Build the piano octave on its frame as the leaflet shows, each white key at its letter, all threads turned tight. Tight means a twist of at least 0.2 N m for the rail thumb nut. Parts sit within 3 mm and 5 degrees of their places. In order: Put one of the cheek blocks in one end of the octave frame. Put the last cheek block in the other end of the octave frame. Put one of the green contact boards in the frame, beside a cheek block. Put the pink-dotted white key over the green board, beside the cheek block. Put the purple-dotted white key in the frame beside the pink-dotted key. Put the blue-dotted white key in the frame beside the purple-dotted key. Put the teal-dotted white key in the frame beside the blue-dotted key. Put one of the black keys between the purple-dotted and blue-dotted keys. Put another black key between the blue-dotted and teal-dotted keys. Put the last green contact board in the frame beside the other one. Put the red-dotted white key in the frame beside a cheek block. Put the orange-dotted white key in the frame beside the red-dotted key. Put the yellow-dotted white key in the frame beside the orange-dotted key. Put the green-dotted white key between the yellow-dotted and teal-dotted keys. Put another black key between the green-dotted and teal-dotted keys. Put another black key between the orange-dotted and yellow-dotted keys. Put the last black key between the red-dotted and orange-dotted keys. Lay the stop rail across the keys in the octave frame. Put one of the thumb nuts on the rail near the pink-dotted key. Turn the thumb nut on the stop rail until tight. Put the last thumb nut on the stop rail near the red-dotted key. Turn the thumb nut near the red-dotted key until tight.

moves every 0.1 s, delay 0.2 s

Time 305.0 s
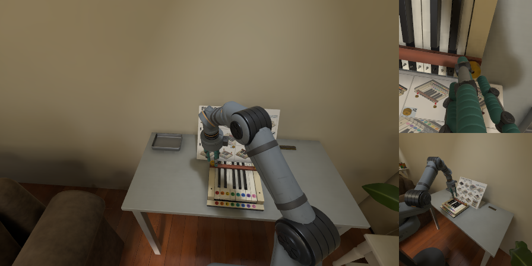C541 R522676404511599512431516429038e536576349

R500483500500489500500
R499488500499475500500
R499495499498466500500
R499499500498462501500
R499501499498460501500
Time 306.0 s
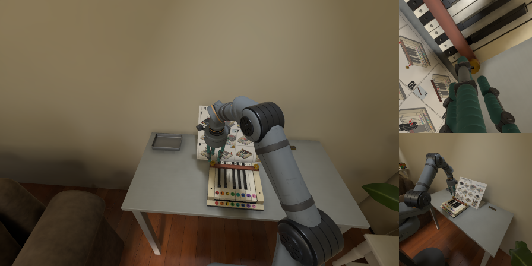C541 R521670403499599513516513402038e542570346

R498500500499459500500
R499501499498460500500
R500501499499459499500
R500500499500459499500
R499499499500459499500e500508504
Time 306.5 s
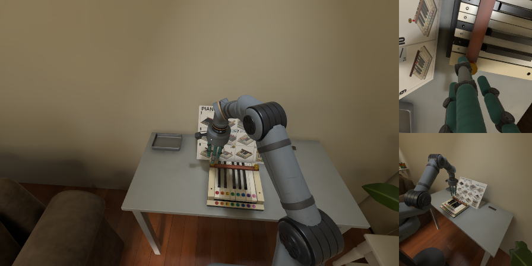C541 R520670403492599506580510441038e545572349

R499500499500459499500
R500501499500459499500
R500501499500460498500
R500501499500460498500
R500500499500459499500
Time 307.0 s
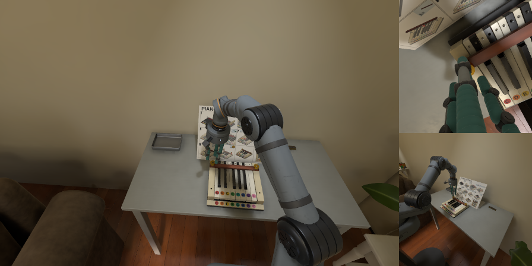C541 R520670402492600500599508514038e544575351

R500500500500459499500
R500500500500459499500
R500500499501459499500
R500500499501460500500
R500500499501460500500
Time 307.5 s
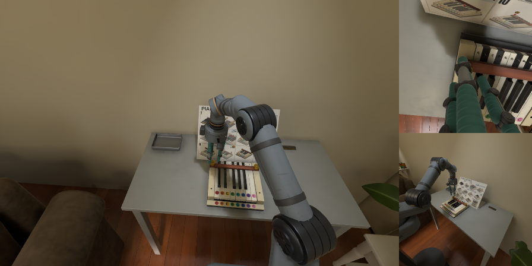C541 R520670402497600496561505579038e541576353

R500500500502459500500
R499500500502459500500
R500500500501460500500
R500501500501460501500e502501498
R500501500501460501500
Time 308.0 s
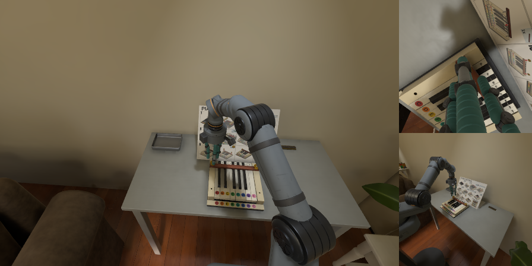C541 R520670402500600498487502599038e540575352

R500500499501462500500
R499500499501466500500
R499504500501475500500
R500509500501486500500
R500508500500494500500
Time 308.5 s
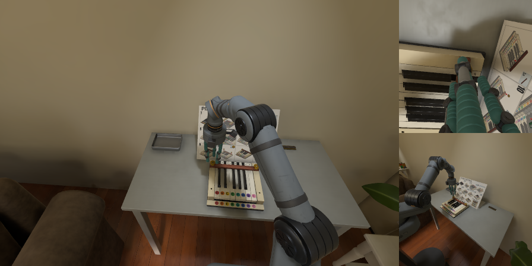C541 R520670402501600501425500566038e540575351

R500503500
hold
hold
hold
R501502500500500501500
R501504500
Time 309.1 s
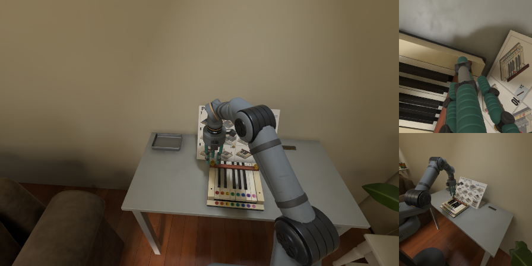C541 R520673402501600501417500555038e540576351

R501505500
R499505500
R499506500
R500506500
R501504500
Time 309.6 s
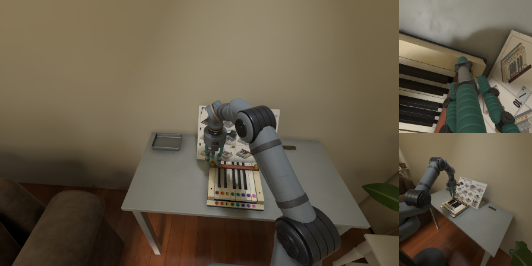C541 R520675402500600501417499555038e540576351

R500502500
hold
hold
hold
R500500500501500500483
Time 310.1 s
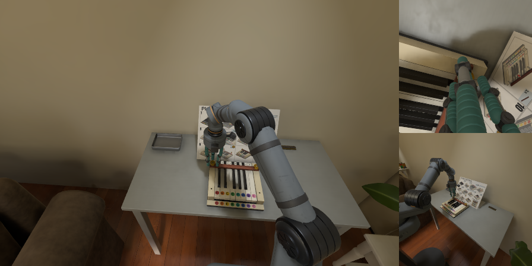C541 R520677402500600501417499555038e540577352

hold
R501499500500500500500
hold
hold
hold
R500500501500513500500
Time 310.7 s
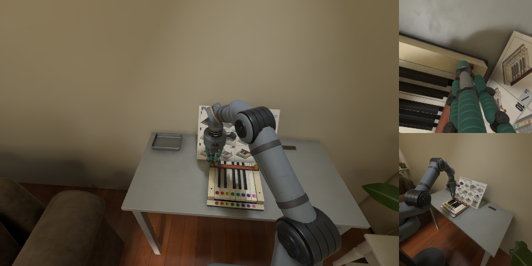C541 R520677402500600502417499555025e540577351

R500500501500536500500
R500500501500552500500e501502499
R499500501500557501500
R499500501500558501500
R499500501500558501500
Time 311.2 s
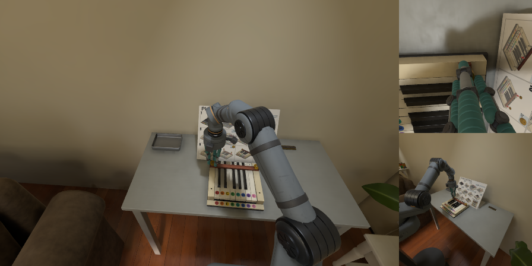C541 R520677402500600501450499586025e540578352

R499500501501558501500
R499500501501557501500
R499500502500558501500e501503501
R499500502500558501500
R499500502501558501500
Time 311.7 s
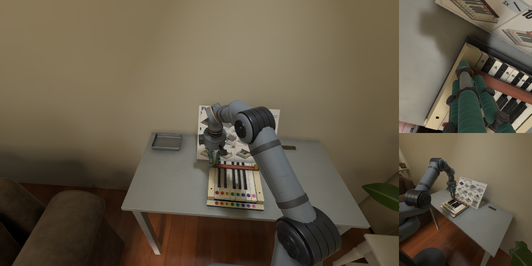C541 R520677402500600502553499585025e540577352

R499500502501558501500
R500500502501558501500
R500500502501558501500
R500500502501558500500e502503498
R500500502501558500500
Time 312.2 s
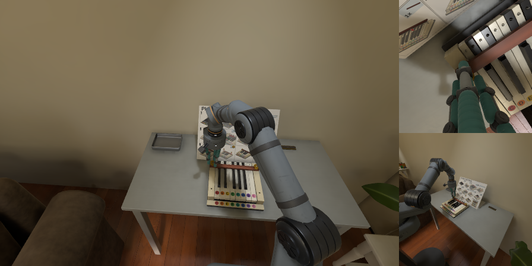C541 R520677401500600501600500491025e540578352

R500500502501558501500
R500500502501558501500
R500500502501558500500
R500500502501558500500
R500500502501558500500
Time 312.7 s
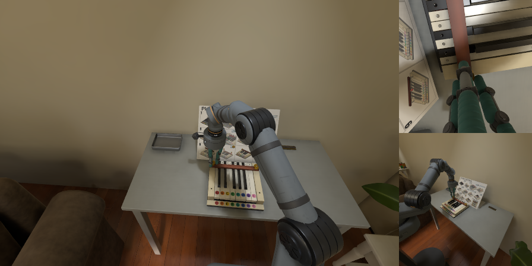C541 R520677401500600501538501408025e541578352

R501500502501557500500
R501500501501557500500
R501500501501558500500e501502499
R500500501500545500500
R500500501500521500500
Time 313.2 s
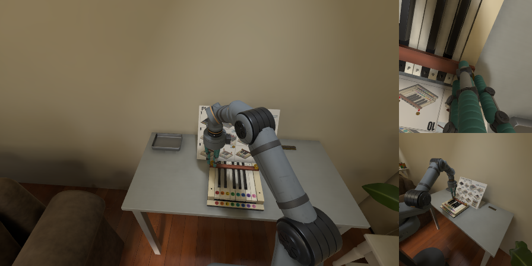C541 R520677402500600501436501423025e540578352

R500500501501505500510
R500500501501501500506
R500500501500500500500
R500500500
R500500499500486500500
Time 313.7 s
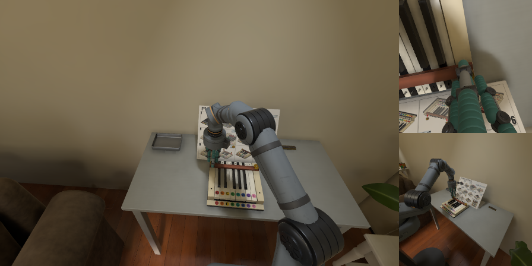C541 R520677402500600502410501456031e541578351

R500500499500463500500
R500500500500448500500
R500500500500444500500
R500500500500443499500
R500500500500442499500
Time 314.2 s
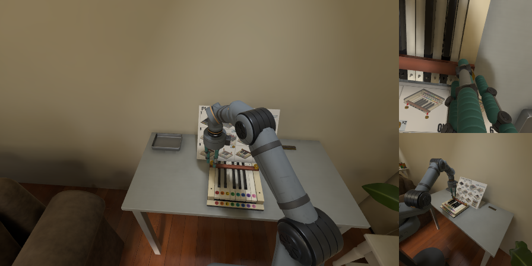C541 R520677402500600502440501420031e541578351

R500500500500442499500
R500500500500443500500e502503500
R500500500499443500500
R500500500499442499500
R500500500500442499500
